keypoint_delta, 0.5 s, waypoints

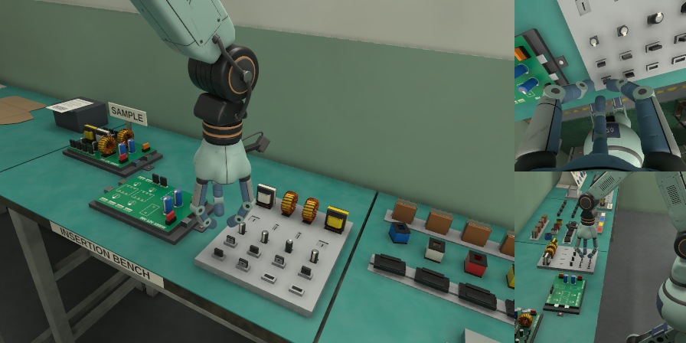R -42 358 480, -1 100 1, 25 1 -97, 22, tips 0 -19 146, 16 10 147, -16 10 146. Base. Camera 432, 3 48 88, 100 -6 0

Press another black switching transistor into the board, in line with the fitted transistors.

R539546452532500498470499497t500499500i500499500m500500500
